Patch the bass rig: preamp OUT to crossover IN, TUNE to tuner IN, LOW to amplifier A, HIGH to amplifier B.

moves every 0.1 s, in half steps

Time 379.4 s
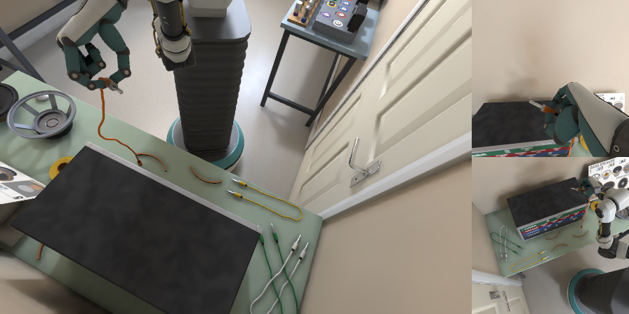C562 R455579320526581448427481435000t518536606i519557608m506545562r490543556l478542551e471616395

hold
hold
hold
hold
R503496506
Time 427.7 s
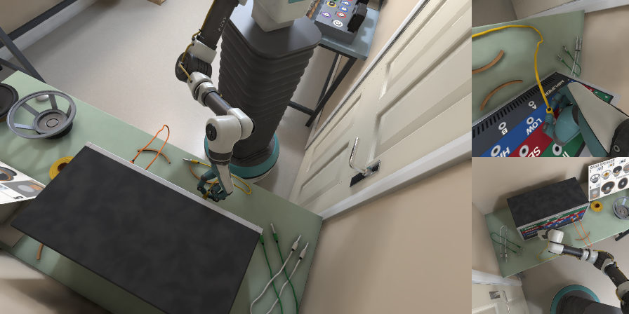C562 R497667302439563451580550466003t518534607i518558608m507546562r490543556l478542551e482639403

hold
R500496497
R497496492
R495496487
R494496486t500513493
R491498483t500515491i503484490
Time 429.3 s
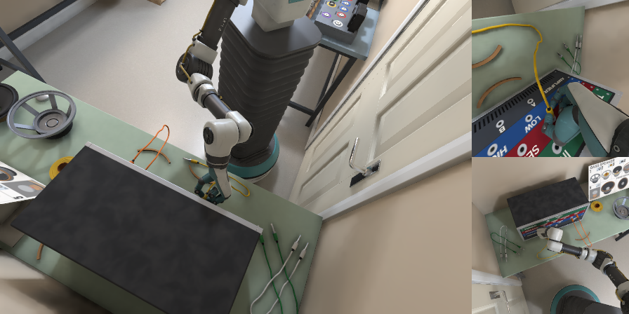C562 R496667299439563451580550466004t519533606i519559608m507546562r490543556l478542551e483639402

R506498520t500494501i499507499m500499503r500499502l500499501
R509498525t499497500i499506500m500498507r500500504l500500503
R511498524i499503500m500498507r500499504l500499504
R508498518t499501499m500499507r500498506
R506498511m500500505r500498505l501498505
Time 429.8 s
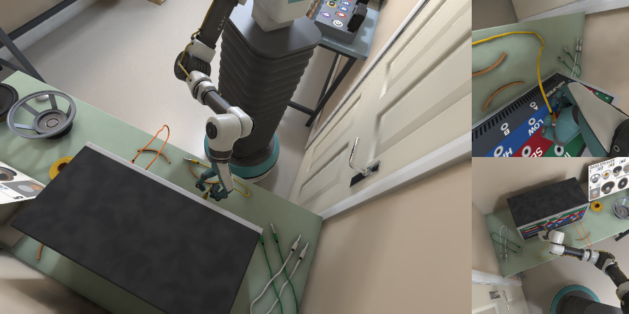C562 R497667303439563451580550466011t518529607i518565608m507543571r490541562l478541555e481640405

Rr500499504l501498503
Rm500500502l501499503
Rt499505500i500495500r500500502l501500502
hold
Rt500504500i501495500l500500501
Rt500502500i500495500
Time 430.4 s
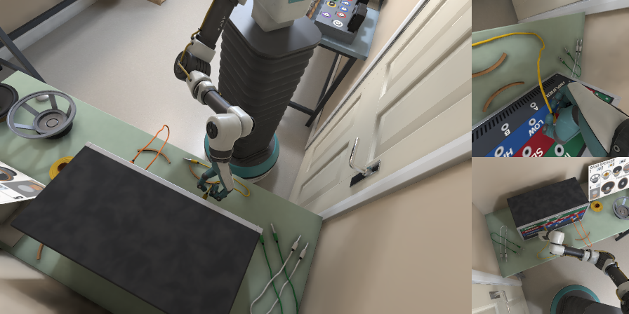C562 R497667304439563451579550466004t517533606i518560608m507543574r490540566l479539560e481640405

Ri500496500
Rt500502500
Rt500503500
Rt500500499i500498499
Rt501504497i501495497m500500498r500500498l500500498
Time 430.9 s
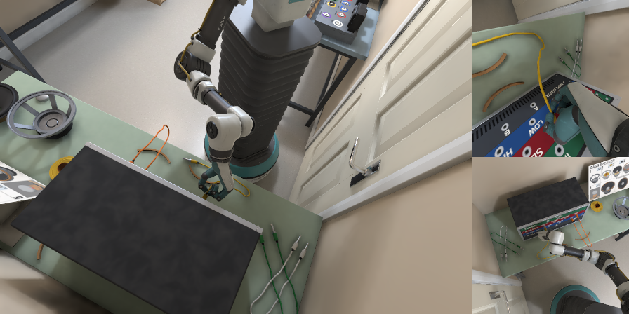C562 R497667304439563451580550466000t517536606i518557608m507543574r490540566l479539560e481640405

R500496500t500500499i500498499m499500500r500499500l501500500
R499496499t501504499i501495498m500500499r500500498l501500498
R496496493m500500497r500500497l501500497
R494496489t500501500i500498499
R492496482m500500497r500500497
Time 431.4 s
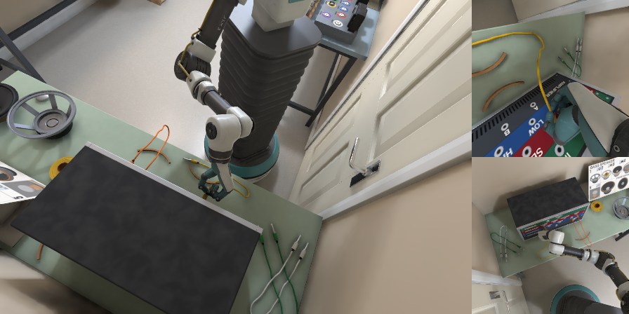C562 R497667303439563451580550466000t518537605i519555607m507543570r490540563l479539556e481639404

R491496478m500500497r500501497l500501498
R489498476t499502500i500497499
R488498475t500504499i501496499m500500497r500501498l500501498
R489496476i501495499m500500497r500501498l500501498
R490496479r500501497l500501498
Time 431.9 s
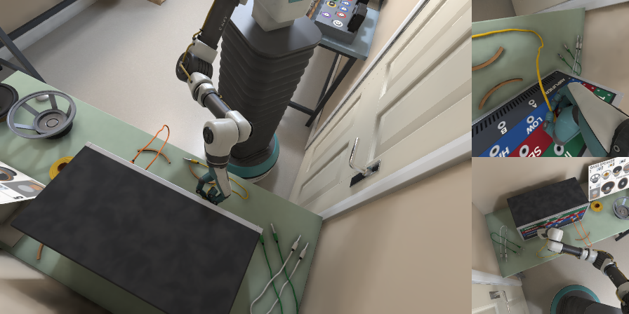C562 R496668300440563452580550466000t519537604i519555606m507543566r490541559l479540554e482639402

R490494479t499505499m500501498l500501498
R490494482i501494499m500501498
R494494492r499501498
R499496501m500501498
R500496506i500494498l500500499
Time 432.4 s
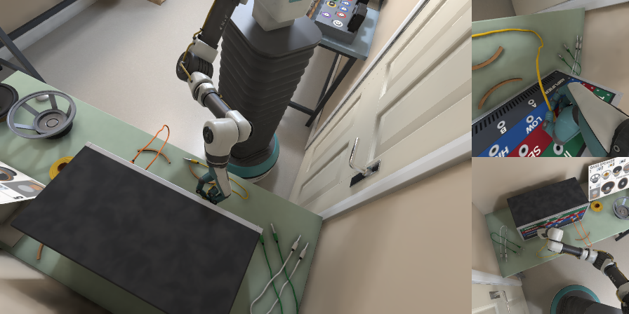C562 R496667300440563451580550466000t520537604i520554607m507544563r490542556l478541551e482639402

R503496508i500495498
Rt499501500i499498499m500499503r500500502l500500501
Rt499495502i499506500m500498507r500499504l501499503
Rt499491501i498511500m500500508r501498508l501497506
Rt499490501i498512500m500501507r500499505l501498507
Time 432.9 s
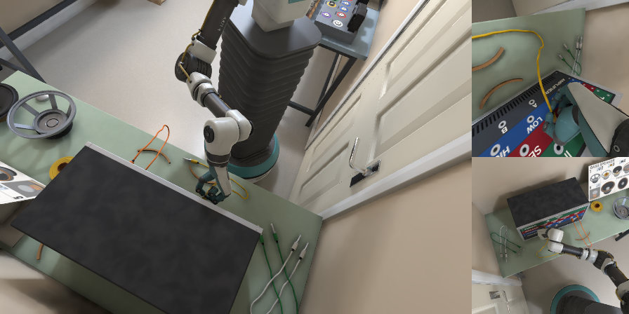C562 R496667300439563451579550466003t518534606i519560607m507543569r490541560l478540554e482639403

Rt499493501i498508501m500500506
Ri499503500r500500502
Rt500499500r500500502
Rr500500502
Rr500500502
hold
Rr500499501
hold
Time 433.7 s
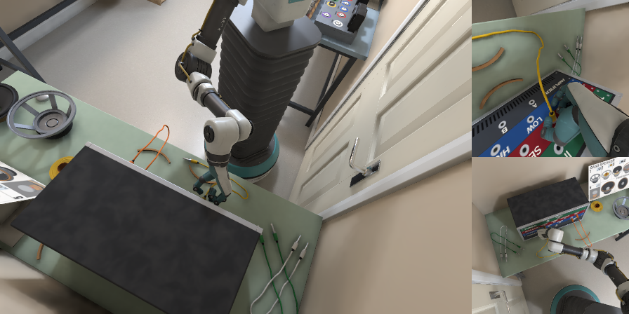C562 R496667300439563451579550466013t518527606i517567607m507543574r490540566l479539559e482639403

hold
R506494508
R512490514
R519484524
R525478529500502500500
R526474533496512496500
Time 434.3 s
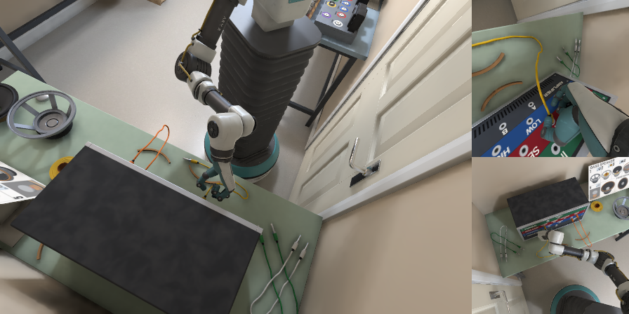C562 R498666303440563451580550466013t518527606i517567607m507543574r490540566l479539559e481640404

R524472533491524492500
R517478538488534489500
R511484544488538489500
R503492547488540489500
R496498548488542489500
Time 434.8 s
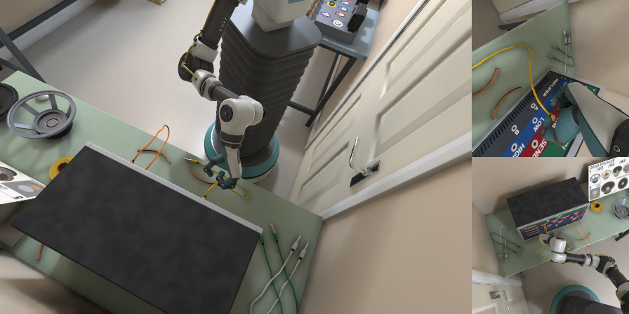C562 R502661312434564460573541445013t518527606i517567607m507543574r490540566l479539559e483644410

R490508548488542489500
R484514549488542489500
R483520547488542492500
R479526546488542492500
R479532543488542492500
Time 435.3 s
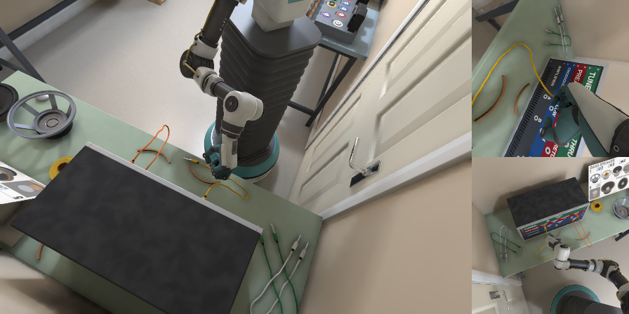C562 R498665325429568479550528418013t518527606i517567607m507543574r490540566l479539559e483648419

R477536542490542490500
R476540540490542490500
R476544540488542492500
R474546539489542495500
R476550537489542495500
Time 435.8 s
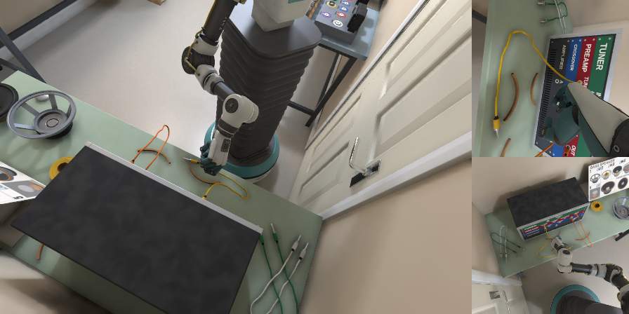C562 R492674334430571495525518405013t518527606i517567607m507543574r490540566l479539559e484651427

R476552537487542493500
R477552536487542493500
R476552537487542493500
R477552536486542495500
R481546534487536496500
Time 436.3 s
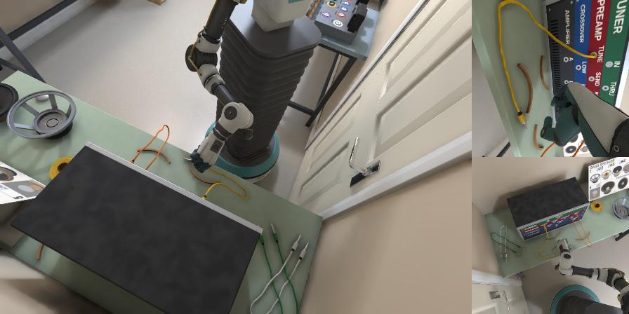C562 R486689344436576512488506401013t518527606i517567607m507543574r490540566l479539559e486653434

R485538530489530497500
R489528523491522497500
R492518514493516499500
R497508509
R500502503500504500500
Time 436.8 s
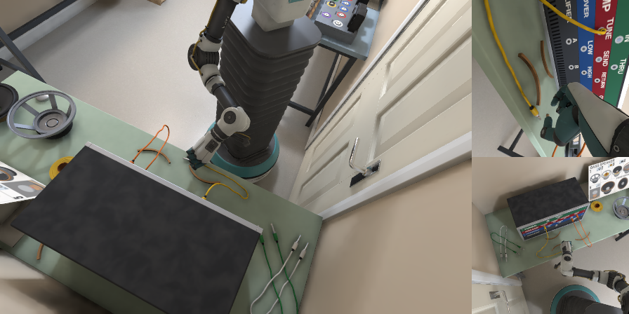C562 R483695349440578518471500404013t518527606i517567607m507543574r490540566l479539559e488654437

hold
R503498500
hold
R503502503
R502512504
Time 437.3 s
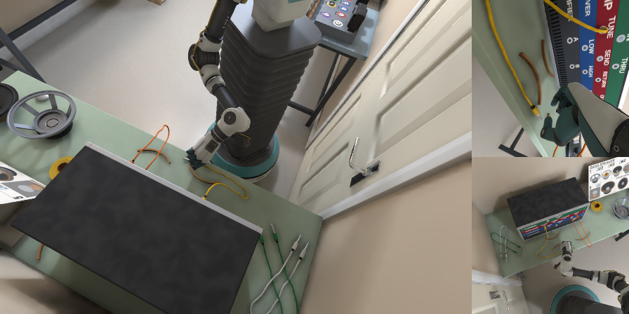C562 R483696349440578519471500404013t518527606i517567607m507543574r490540566l479539559e488654437

R502526507500498503500
R500536508
R502538507500498503500
R502534504
R503526500
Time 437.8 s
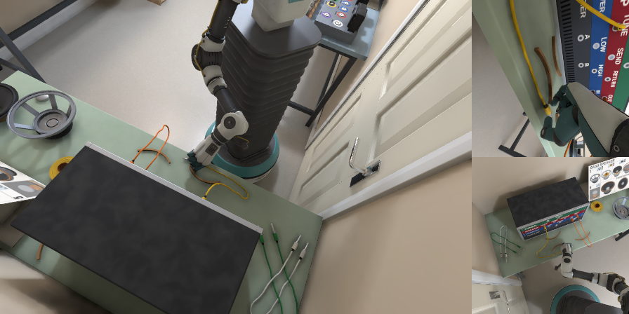C562 R483704351439577518472500404013t518527606i517567607m507543574r490540566l479539559e491655439

R501518499
R501512499t500501500i500499500
R501504496t500505499i501495499m500500498r500501498l500500499
R501500496t500509497i501491497m500500497r500500497l500500497
Rt501512496i502489496m500500497l501500497
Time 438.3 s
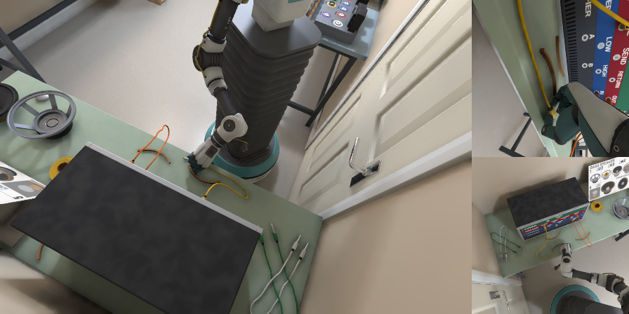C562 R483707350439577518472500404004t518533605i518561606m507543572r490540564l478539557e492656439

Rt500498501i500502501m500500502r500500502l500500501
Ri500502502
Rt500497501i500499501m500500501r500500501l500500501
R500496500t500503499i500495499m500500497r500500497l501500497
R500492500l501501497
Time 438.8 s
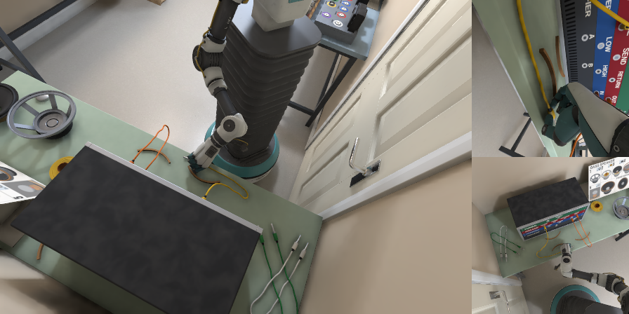C562 R483707350439577518472500404005t518531605i518560607m507543573r490540565l479539558e492656439

R500484500t501505499i501495499m500500497r500500497
R503474500t500503499m500500497r500500497l501501498
R503466500t500504499m500500497l500500498
R503462500i500496499m500500497r500500497l500500498
R501466501t500505498i500495498m500500497r500500497l500500498
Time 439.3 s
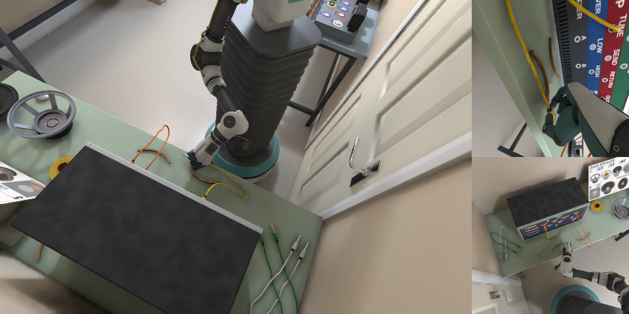C562 R483701350439577518472500404002t518534606i518558607m507543567r490540560l479540554e490655439

R501476501m500500497l500501498
Ri501494498m500500497r500501498l500501498
hold
hold
Rm500501499r500501499l500501499
R501492496503496500500t501508496i502492495m500502499
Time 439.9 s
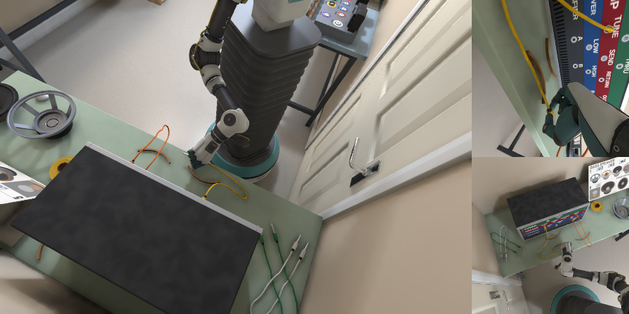C562 R483699350439577518472500404002t518534606i518558608m507543564r490541557l478541551e489654438

R503482489506488500500t501511494i502489493r499501499
R502468477510478501500r499501499
R505456469513468504500t501512494i502488493
R505450463517462505500r500501499
R506446462517460505500
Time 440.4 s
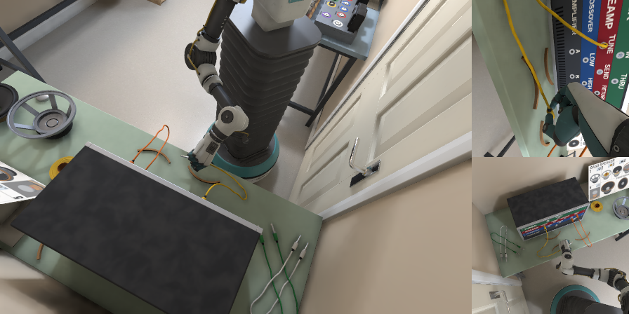C562 R483692344435575513490508401003t518534606i518558608m507545563r490542556l478542551e484652435

R508446463517462505500
R510446463517462505500
R512448464517460505500
R512448464516460507500
R512450467516460507500
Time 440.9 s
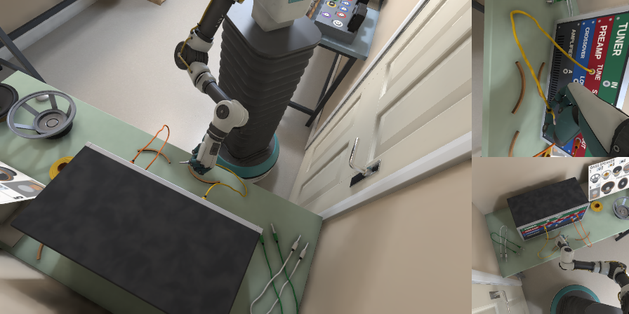C562 R484680335429571501521522405003t518534606i518558608m507545563r490543556l478542551e477647427

R513452466516460507500
R515454467514460505500
R515454467514460505500
R515456467513460507500
R516458466513460507500
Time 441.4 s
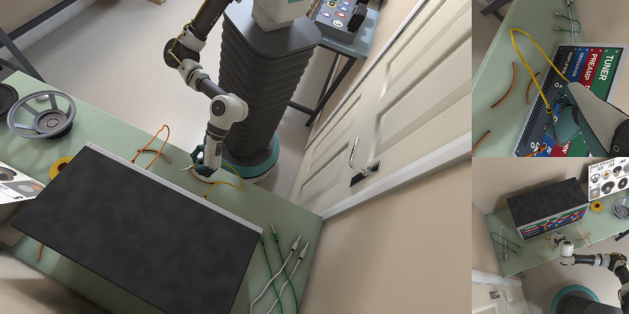C562 R487670327428568486548535420003t518534606i518558608m507545563r490543556l478542551e470639419

R517462464513460507500t502515492i503486491
R516462463514460505500t502514493i503486492m500500499r500501500
R515464464513460504500t502515492
R515466464513458504500t501517490i503484490
R513468466510460504500t502520488i504482488
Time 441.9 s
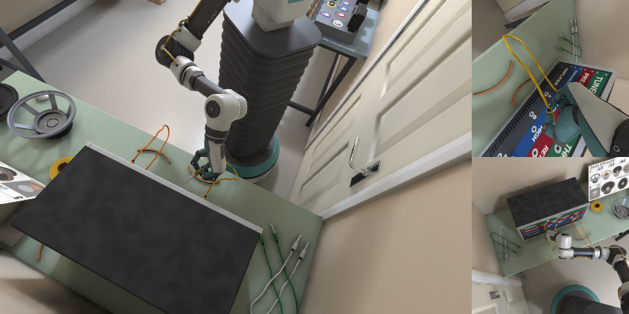C562 R490662317432567470569545443003t518534607i518558608m507545562r490543556l478542551e466632410

R512472470510464504500t502522486i505480486
R509474473509468503500t503524484i505478483
R509478479507472501500t503523485i505479484
R507482484504480501500t502519488i504482488r500500499l500500499
R504488490503486500500t501515491i503486491m500501499r500501498
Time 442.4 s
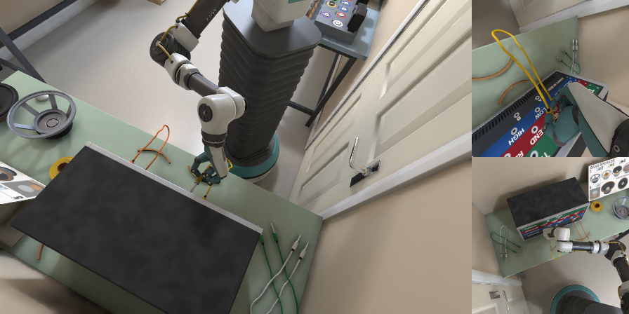C562 R492657311440568458580550465003t518533607i518557608m507545562r490543556l478542551e464626404

R503492494503492500500t500513493i502489493r500501499
hold
Rm500499501r500500501l500500501
R503496503
hold
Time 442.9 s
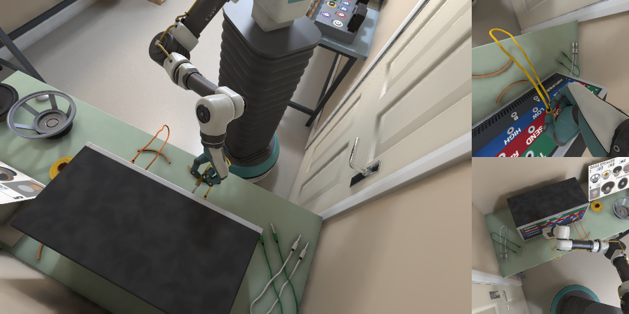C562 R493656310441568457581550469003t518533607i518557608m507545562r490544555l478542550e464625404

hold
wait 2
R500498497
R498498493499502501500
R495496487
R495494485499502501500
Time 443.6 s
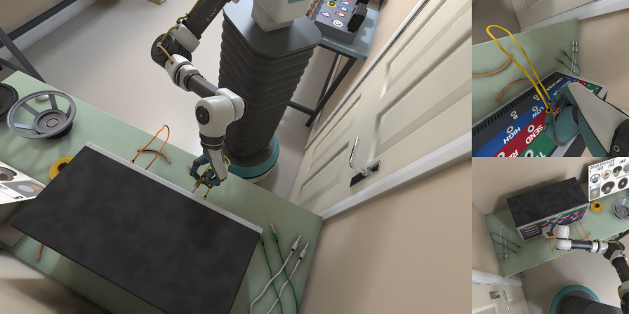C562 R492656308441568457580550468003t518534607i518557608m507545562r490544556l477542551e466626403

R494494483499502501500
R495496485497504500500
R498496490
R501496496499502501500
hold
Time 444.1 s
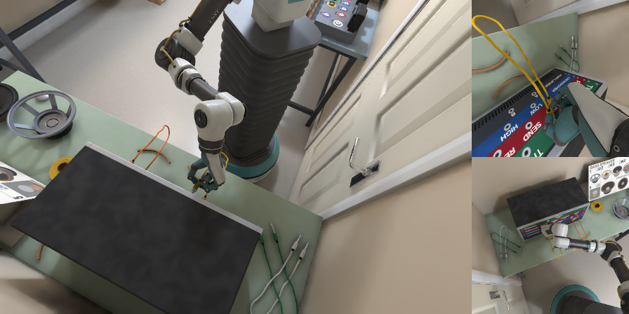C562 R491656305439567457579550466003t518534607i518558608m507545562r490544556l477542551e468628401

hold
hold
R500496497
R497496492
R495496487
R494496486
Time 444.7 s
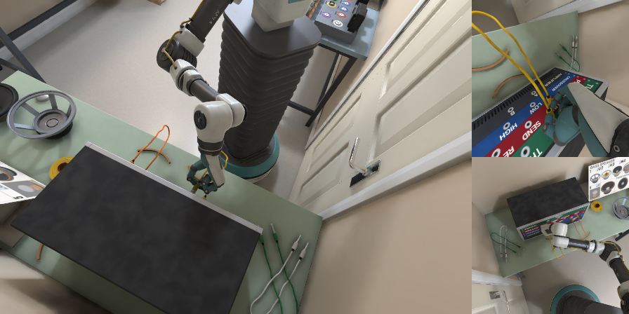C562 R490656304439567457579550466003t518534607i518558608m507545562r490544556l477542551e470628401

R491496483t501515491i503486491r500499500l501500500
R491498483t501517490i503484490
R494496486t502520488i504482488
Rt501522486i504480486
R497498494t501524484i504479484
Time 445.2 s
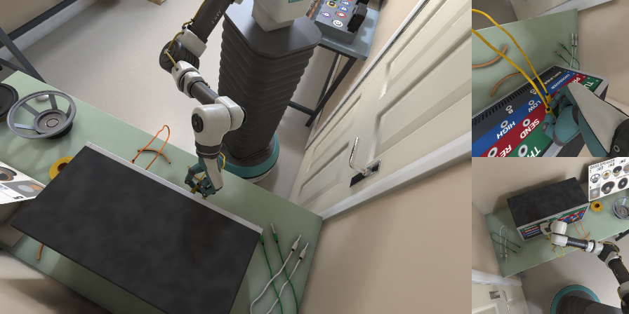C562 R489656302439567457579550466003t519534607i519557608m507545562r490543556l478542551e472629399

Rt501525483i505478483
hold
R497498494
hold
hold
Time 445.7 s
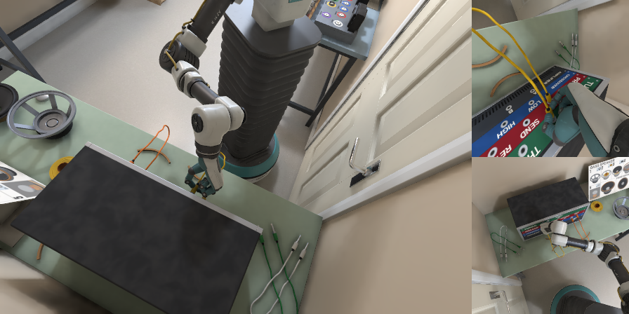C562 R489656302439567457579550466003t519534607i519558608m507545562r490543556l478542551e471629399

hold
R500498500t500516491i503485491
R502498504t500503499i501497499
R503498508t500498500i500502500
R505498513500500500500t500496500i499504500
R505500518t500493501i499507500m500499502r500499501l500499501
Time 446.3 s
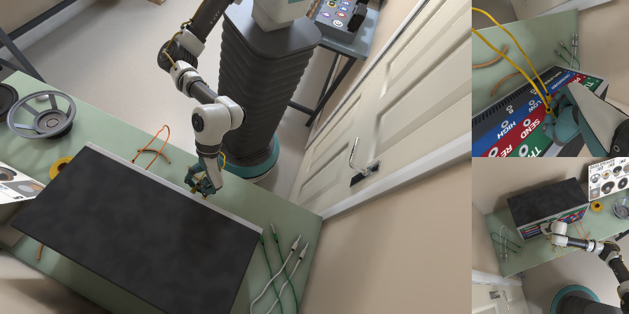C562 R489656303439567457579550466006t519532607i519559608m507545562r490543556l478542551e470628400

R508498524t499494501i499506500m500499506r500499502l501497503
R508498524t499499500m500500507r500498506l500499504
R508496518t499502499i500501500m500500506r500499504l501498504
R505498510m499500506r500497504l500499506
Rr500498503
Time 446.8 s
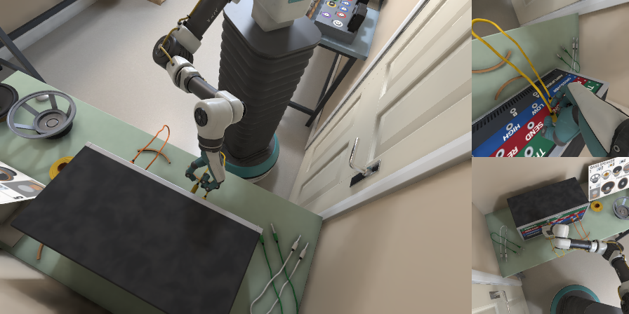C562 R490656307439567457579550466011t518529607i518565608m507544571r490541561l479539556e467627403

Rm500500503r500499503
Rt500505500i501495500m500500502r500501504
Ri500495500l501500501
Ri500495500
Ri500495500
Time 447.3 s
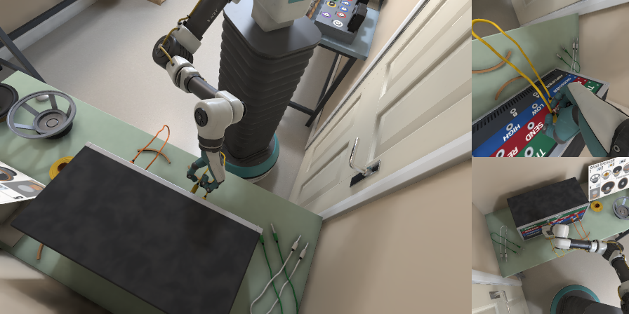C562 R490656307439567457579550466005t518533607i518561608m506544574r490540566l479539559e467627403

Rt500501500
Rt500502500
Rt500503500
Rt500500499i500498499
Rt500504497i501494497m500500498r500500498l500500498
Rt500500499i501498499m500500499r499500500l500500499
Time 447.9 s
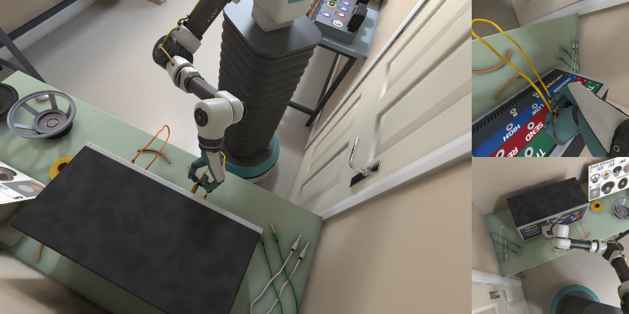C562 R490656307439567457579550466000t518536606i519556608m506544574r491540566l479539559e467627403

Rt500504498i501495497m500500498r500500498l500500498
R501496501t500501501i500502501m500500501r500500501l500500501
R499496499
R497496494t499500502i499503501
R495496487m500500501
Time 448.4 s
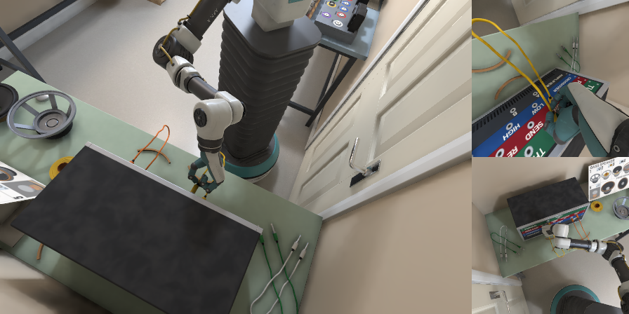C562 R490656306439567457579550466000t518537607i519557608m506544574r490540566l479539559e467627402

R494498483
R492498482
R491498478
R489498476
R489498476t497499501
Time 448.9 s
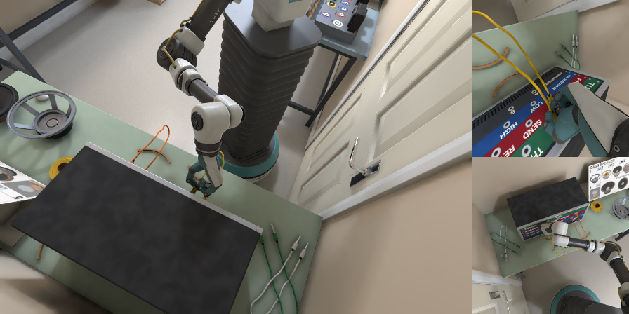C562 R489656303439567457580550466000t519538606i519557607m506544574r490540566l479539559e469628400

R489496476
Rt497499500
Rt498503499i500498500m500500499r500500499l500500499
R495498490t499507497i501494498m500500497r500500497l500500498
R500496500t500511495i502490496l501500497
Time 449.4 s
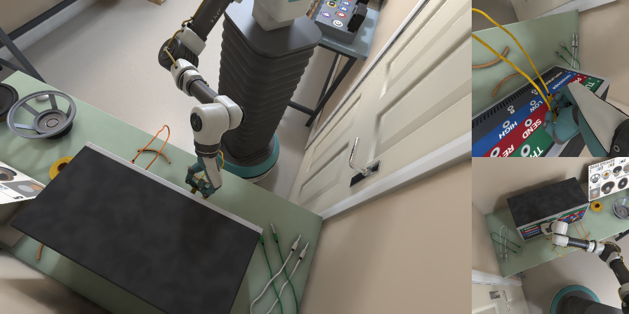C562 R489656303440567457580550466000t520538605i519556606m506544573r490540564l479539558e470628400

R503496506t500512494i502489496m500500497r500500497
R506498508t499511494i501490495m500500497
Rt498506497i499495497m500500499
R504496507t498496500i498503500m500500502r500500502l500500501
Rt499489501i499511501m500499504r500501503l500500502
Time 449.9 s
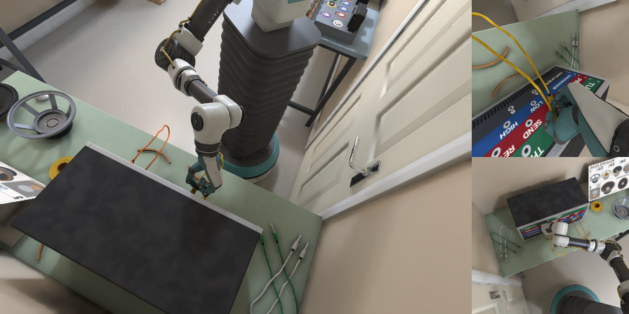C562 R489656304439567457579550466000t518537605i519557607m506543571r491540563l479539557e469628401

Rt499488501i498511501
Rt499491502m500500502r500500502l500500502
Rt499497500
Rt500499500
R501498501
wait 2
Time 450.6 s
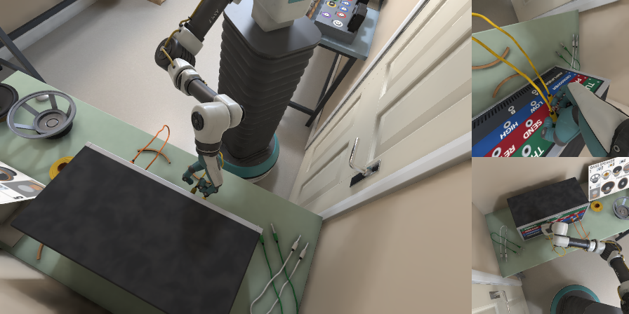C562 R489656304439567457579550466014t517527606i517567608m506543574r491540566l479539559e469628401

hold
R507492507
R512488514
R519482521
R526478528500502500500
R540476530498510493500
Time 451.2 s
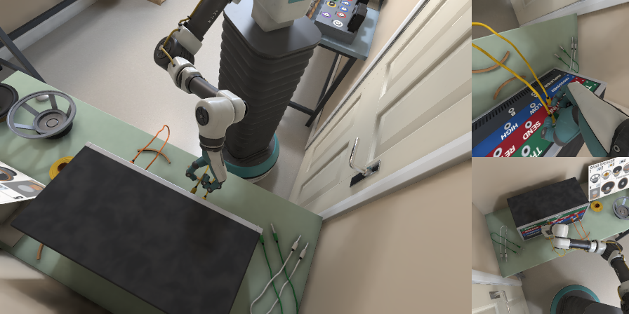C562 R492654307439567457579550466014t517527606i517567608m506543574r491540566l479539559e468627402

R552482530500522486500
R559498528502530480500
R562518528505534477500
R563538529505536477500
R562552528505538477500
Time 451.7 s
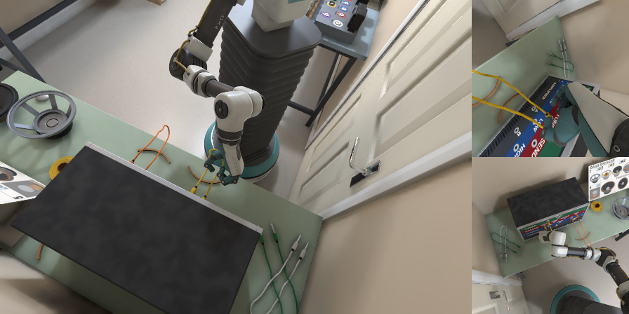C562 R505656314442576472576539449014t517527606i517567608m506543574r491540566l479539559e480637402

R560560530507538479500
R559564528508538480500
R559566531508536480500
R559572531509538481500
R557576532509538481500
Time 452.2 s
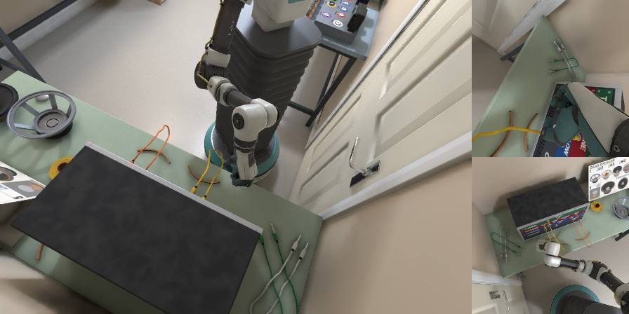C562 R519672321451587493563531429014t517527606i517567608m506543574r491540566l479539559e498649408

R557578532509538484500
R550572531508534486500
R543560527507530490500
R530544520504522493500
R523530514504516496500
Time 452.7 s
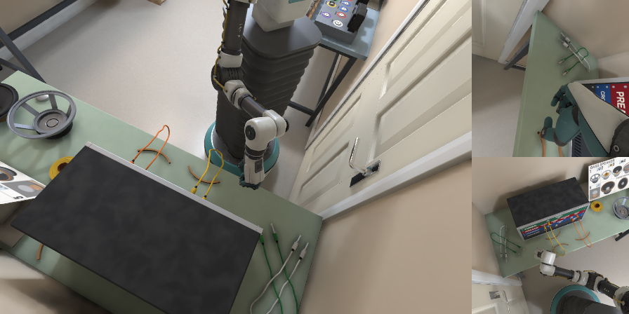C562 R530688328461591511546530417014t517527606i517567608m506543574r491540566l479539559e511654414

R512516508
hold
hold
hold
hold
B505500500
